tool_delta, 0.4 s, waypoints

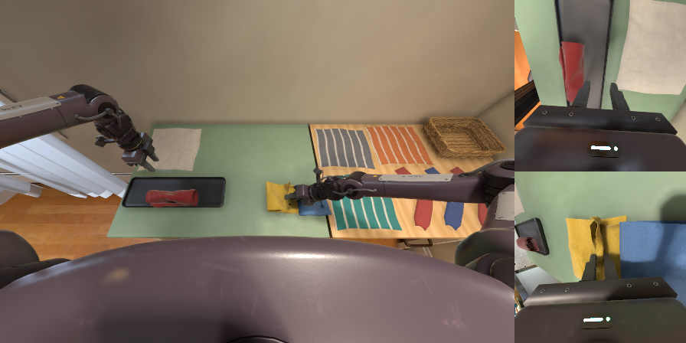R 139 705 270, -61 78 14, 79 62 2, 13. L -405 566 355, 0 100 0, 0 0 100, 37. Base. Head 0 60. Camera 1509, 0 87 49, 100 0 0

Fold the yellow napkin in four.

R501500501500500500494 B500500500 E500499
